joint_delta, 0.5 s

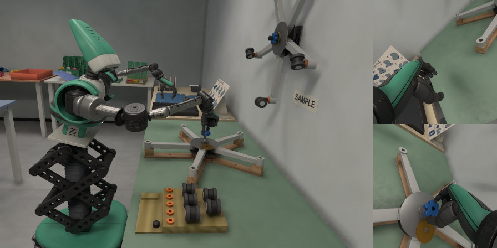R joints 96 30 -70 62 96 -70 -33, 673 -114 145, 0 0 -100, 49 87 0, 26, tips 16 14 125, 16 65 126, 6 45 63, -10 43 56, -22 42 51. L joints 94 97 -64 117 89 -69 16, 474 405 207, 0 0 -100, -100 9 0, 53, tips 15 -13 125, 21 -80 126, 4 -80 125, -13 -80 121, -28 -82 109. Torso joints 170. Base. Camera 451 -1355 590, 9 95 -31, 100 -7 6

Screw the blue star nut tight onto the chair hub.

R491500499503496508499485t501517498i502484495m500500500r500499500l500500500 Lt500500500i500500500m500500500r500500500l500500500 B500500500
